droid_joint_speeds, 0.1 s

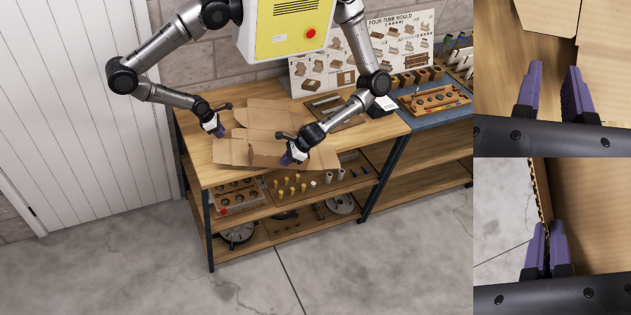R joints -33 23 -96 95 -56 -53 41, -228 33 67, 16 49 -86, 96 -30 1, 3. L joints -1 66 -89 123 19 -29 -32, 14 226 68, -15 -48 -87, -96 29 1, 24. Torso joints 756. Base. Camera -1050 548 1153, 62 -23 -75, -34 -94 1

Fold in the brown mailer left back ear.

[0.01, 0.00, -0.02, -0.03, -0.08, 0.04, 0.05, 1.00, 0.08, -0.29, -0.06, -0.45, 0.15, 0.15, -0.12, 0.75, 0.001, 0.000, 0.000, 0.00]
